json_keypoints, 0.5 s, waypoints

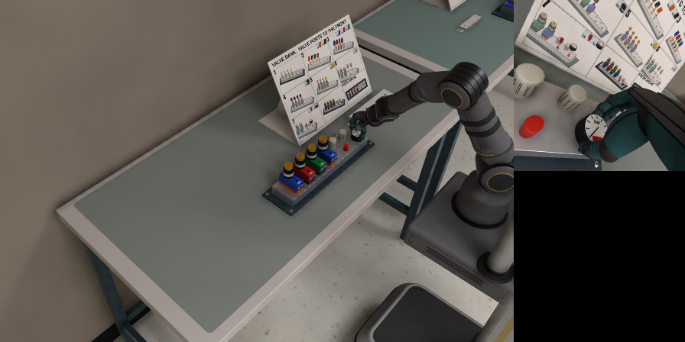R 502 -58 56, 2 0 -100, 86 -51 2, 34, tips 13 17 104, 20 63 105, 5 64 105. Base. Camera -119 1092 1173, 48 -51 -71, -73 -68 0
{"arm": {"points": [499.7, -58.4, 175.6, 479.2, -44.1, 55.2, 525.7, -71.6, 56.2], "thumb": [13.2, 16.9, 104.4], "index": [20.0, 63.2, 105.3], "middle": [5.3, 63.7, 104.8]}, "base": [0.0, 0.0, 0.000]}

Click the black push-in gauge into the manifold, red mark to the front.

{"arm": {"points": [498.0, -57.5, 163.8, 484.6, -47.9, 43.3, 517.9, -67.7, 44.3], "thumb": [15.4, 44.0, 96.3], "index": [18.3, 48.5, 102.4], "middle": [5.2, 50.1, 100.9]}, "base": [-0.1, 0.0, 0.000]}
